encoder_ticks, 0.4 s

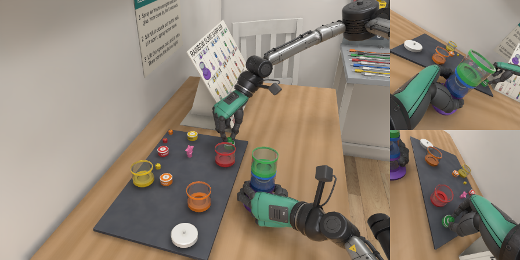R joints 116 80 -121 108 91 -37 -6, 516 -322 46, 0 1 -100, 86 50 1, 3, tips 15 33 125, 16 58 126, 6 44 67, -10 41 59, -21 41 53. L joints 38 34 -68 115 -11 -31 129, 445 -115 39, 9 -93 -36, -99 -10 2, 39, tips 15 -16 124, 24 -68 125, 6 -73 125, -10 -44 55, -22 -42 51. Torso joints 194. Base. Camera 536 456 558, 9 -84 -53, -100 -7 -4
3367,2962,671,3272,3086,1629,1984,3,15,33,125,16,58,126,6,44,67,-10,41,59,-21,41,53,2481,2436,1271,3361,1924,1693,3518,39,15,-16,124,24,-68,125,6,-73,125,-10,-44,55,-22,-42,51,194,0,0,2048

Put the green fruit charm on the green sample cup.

3369,2965,675,3274,3087,1623,1985,0,17,41,123,17,52,124,6,44,67,-11,42,58,-21,41,53,2478,2436,1273,3361,1922,1695,3521,25,16,-51,114,21,-52,120,6,-58,119,-10,-44,55,-22,-42,51,194,0,0,2048
